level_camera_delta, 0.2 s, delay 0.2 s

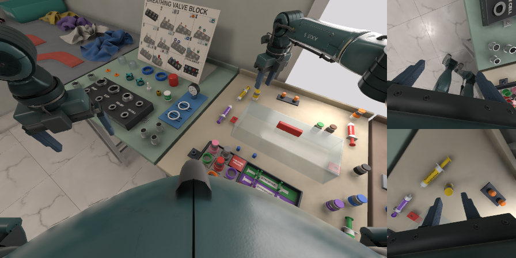R 276 379 525, 1 100 1, 92 -1 40, 42. L -269 317 221, -1 100 -1, 91 1 41, 110. Base. Head 0 52. Camera 1315, 0 79 62, 100 0 0

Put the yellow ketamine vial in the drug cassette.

R491535505500500499493 L500500500 B500500500 E500499
